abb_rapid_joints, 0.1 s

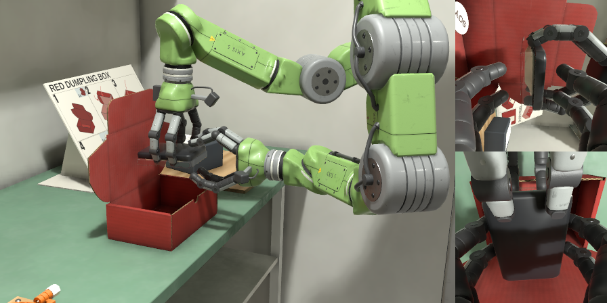R joints -35 8 48 61 114 151 61, 482 60 164, 5 0 -100, 0 100 0, 77, tips 18 -49 147, 18 44 146, -18 44 146, -18 -48 147. L joints -55 -34 8 109 68 65 85, 427 59 159, 100 1 -2, 2 5 100, 55, tips 18 35 146, 18 -36 147, -18 -36 147, -18 36 147. Torso joints 759. Base. Camera -68 1089 489, 37 -89 -27, -92 -39 1
T_ROB_R: MoveAbsJ [-35.2,7.5,47.9,60.7,114.5,151.3,61.1], vmax, fine, tool0;
T_ROB_R: g_MoveTo 76.8;
T_ROB_R: Set_thumb [18.3,-49.0,147.0];
T_ROB_R: Set_index [18.4,43.8,146.3];
T_ROB_R: Set_middle [-18.4,44.3,146.4];
T_ROB_R: Set_ring [-18.4,-48.1,146.5];
T_ROB_L: MoveAbsJ [-54.8,-34.0,7.6,108.7,68.2,65.1,84.5], vmax, fine, tool0;
T_ROB_L: g_MoveTo 55.1;
T_ROB_L: Set_thumb [18.4,35.4,146.5];
T_ROB_L: Set_index [18.4,-35.7,146.9];
T_ROB_L: Set_middle [-18.4,-35.7,146.9];
T_ROB_L: Set_ring [-18.4,35.7,146.9];
Set_torso [759.1];
Set_base [0.0,0.0,0.0];

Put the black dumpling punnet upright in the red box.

T_ROB_R: MoveAbsJ [-35.2,7.5,47.9,60.7,114.4,151.3,61.1], vmax, fine, tool0;
T_ROB_R: g_MoveTo 61.9;
T_ROB_R: Set_thumb [18.3,-37.8,146.8];
T_ROB_R: Set_index [18.4,21.4,143.5];
T_ROB_R: Set_middle [-18.4,23.4,143.8];
T_ROB_R: Set_ring [-18.4,-21.8,143.6];
T_ROB_L: MoveAbsJ [-48.7,-32.0,8.1,107.4,70.6,57.8,85.9], vmax, fine, tool0;
T_ROB_L: g_MoveTo 45.6;
T_ROB_L: Set_thumb [18.4,30.4,146.5];
T_ROB_L: Set_index [18.4,-27.7,145.9];
T_ROB_L: Set_middle [-18.4,-27.7,145.9];
T_ROB_L: Set_ring [-18.4,27.8,145.9];
Set_base [0.1,-0.1,0.0];
